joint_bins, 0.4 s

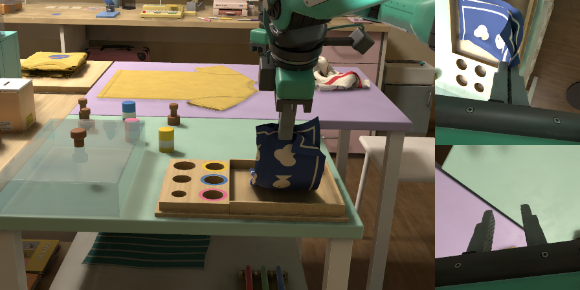R joints 98 90 -90 125 -85 97 -99, 405 -454 110, 0 0 -100, 71 70 0, 35. L joints 124 31 -115 117 122 -54 66, 469 29 157, -3 -34 -94, 10 93 -34, 2. Torso joints 469. Base. Camera 640 801 424, -9 -93 -35, -100 8 2

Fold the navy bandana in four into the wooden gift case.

128 128 128 128 128 128 128 81 136 82 122 114 123 109 155 7 128 128 128 128
